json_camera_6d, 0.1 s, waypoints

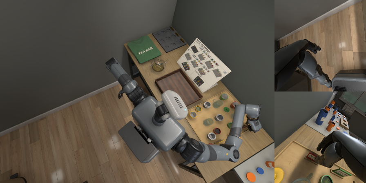R 883 269 1007, 18 35 92, 44 81 -39, 20, tips 17 29 124, 25 65 125, 6 65 124, -13 40 67. L -133 62 1425, 25 79 57, 84 11 -52, 96, tips 17 13 122, 29 -106 123, 6 -107 125, -18 -107 121. Base. Camera 2000, -4 -41 -91
{"right": {"position": [0.883, 0.269, 1.007], "rotation": [0.878, -0.478, 0.004, 0.441, 0.808, -0.391], "gripper": 0.020, "thumb": [0.017, 0.029, 0.124], "index": [0.025, 0.065, 0.125], "middle": [0.006, 0.065, 0.124], "ring": [-0.013, 0.040, 0.067]}, "left": {"position": [-0.133, 0.062, 1.425], "rotation": [0.474, -0.609, 0.636, 0.845, 0.112, -0.523], "gripper": 0.096, "thumb": [0.017, 0.013, 0.122], "index": [0.029, -0.106, 0.123], "middle": [0.006, -0.107, 0.125], "ring": [-0.018, -0.107, 0.121]}, "base": [0.000, 0.000, 0.000]}

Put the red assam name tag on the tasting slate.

{"right": {"position": [0.884, 0.271, 1.010], "rotation": [0.877, -0.480, 0.005, 0.442, 0.803, -0.400], "gripper": 0.020, "thumb": [0.016, 0.028, 0.123], "index": [0.025, 0.065, 0.125], "middle": [0.006, 0.065, 0.124], "ring": [-0.013, 0.040, 0.067]}, "left": {"position": [-0.133, 0.062, 1.425], "rotation": [0.475, -0.608, 0.635, 0.845, 0.113, -0.523], "gripper": 0.096, "thumb": [0.017, 0.013, 0.122], "index": [0.029, -0.106, 0.123], "middle": [0.006, -0.107, 0.125], "ring": [-0.018, -0.107, 0.121]}, "base": [0.000, 0.000, 0.000]}
